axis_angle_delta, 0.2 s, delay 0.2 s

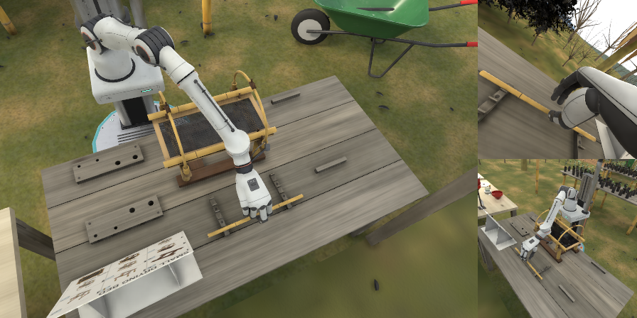R 824 407 74, 21 2 -98, 97 11 21, 26, tips 21 43 176, 34 90 178, 9 90 178, -14 57 94, -30 56 84. Base. Camera 1160 146 1189, -45 20 -87, 31 95 6

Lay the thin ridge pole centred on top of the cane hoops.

position: 0.0 0.1 -2.6; rotation: 0.87 0.49 -0.07 0.5; gripper: 2.3; thumb: 0.0 0.2 0.0; index: 0.0 -0.1 0.0; middle: 0.0 -0.2 0.0; ring: 0.0 0.0 0.0; little: 0.0 0.0 0.0
base: 0.0 0.0 0.0
